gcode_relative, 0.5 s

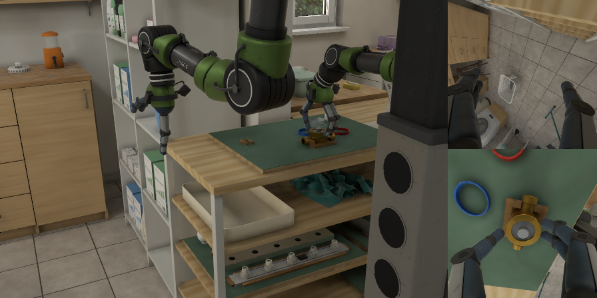R 585 -145 922, 0 0 -100, -91 -41 0, 60, tips 0 -39 145, 12 38 146, -12 38 146. L 515 385 1010, 53 19 -83, -78 -26 -56, 126, tips 0 75 145, 12 -74 147, -12 -74 147. Base. Camera -649 565 1360, 90 -29 -34, -32 -95 -3

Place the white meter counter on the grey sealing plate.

T1 G91 G1 X12.2 Y-26.4 Z30.0 A0.0 B0.0 C0.0 S49.8
T1 M100 (thumb) 0.0 4.1 0.1
T1 M100 (index) 0.0 -3.2 0.0
T1 M100 (middle) 0.0 -3.5 0.0
